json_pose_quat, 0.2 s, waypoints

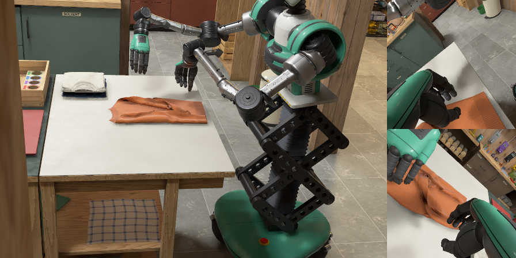R 582 -207 114, 5 4 -100, 10 99 5, 31, tips 15 24 125, 21 70 125, 4 70 125, -12 70 122, -27 72 109. L 406 -115 77, -1 1 -100, 3 100 1, 21, tips 15 -29 125, 21 -65 125, 4 -65 125, -13 -66 122, -28 -68 109. Base. Camera 867 1721 855, -23 -86 -46, -97 22 9
{"right": {"position": [0.582, -0.207, 0.114], "rotation": [0.023, 0.050, 0.998, 0.022], "gripper": 0.031, "thumb": [0.015, 0.024, 0.125], "index": [0.021, 0.070, 0.125], "middle": [0.004, 0.070, 0.125], "ring": [-0.012, 0.070, 0.122], "little": [-0.027, 0.072, 0.109]}, "left": {"position": [0.406, -0.115, 0.077], "rotation": [0.005, -0.015, -1.000, -0.006], "gripper": 0.021, "thumb": [0.015, -0.029, 0.125], "index": [0.021, -0.065, 0.125], "middle": [0.004, -0.065, 0.125], "ring": [-0.013, -0.066, 0.122], "little": [-0.028, -0.068, 0.109]}, "base": [0.000, 0.000, 0.000]}

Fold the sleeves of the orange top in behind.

{"left": {"position": [0.403, -0.123, 0.065], "rotation": [0.003, -0.016, -1.000, -0.005], "index": [0.021, -0.065, 0.126], "little": [-0.028, -0.067, 0.109]}}
